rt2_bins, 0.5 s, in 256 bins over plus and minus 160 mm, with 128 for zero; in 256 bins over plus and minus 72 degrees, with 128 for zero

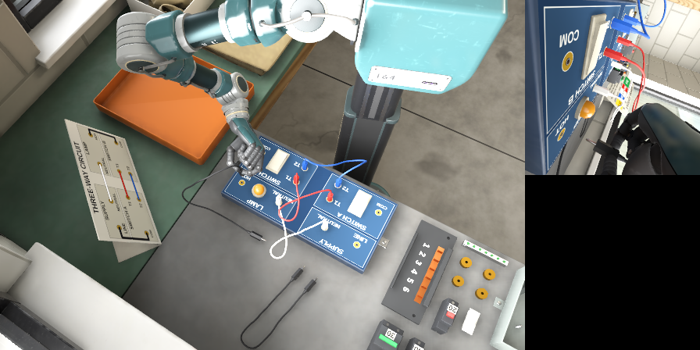R 182 -312 99, 91 -22 -35, 24 97 2, 1, tips 19 35 105, 19 57 107, 6 45 63, -10 43 56, -22 42 50. Base. Camera 634 -103 1113, -41 -13 -90, -21 98 -5

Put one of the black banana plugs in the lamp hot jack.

0 127 128 119 128 128 128 255 127 121 133 126 135 133 128 128 127 128 128 128 128 128 128 128 128 128
